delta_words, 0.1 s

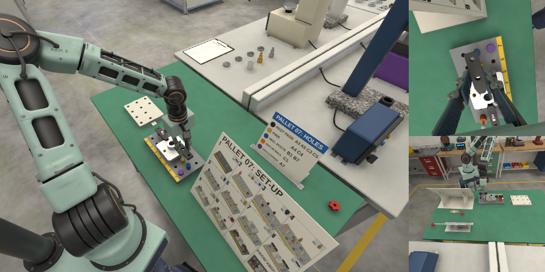R -94 665 491, 1 100 1, -79 1 -62, 26. Base. Camera 1655, -1 77 64, 100 2 0

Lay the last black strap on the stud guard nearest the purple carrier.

R left 6 down 16 near 3 tipleft 1 close 25 B500500500
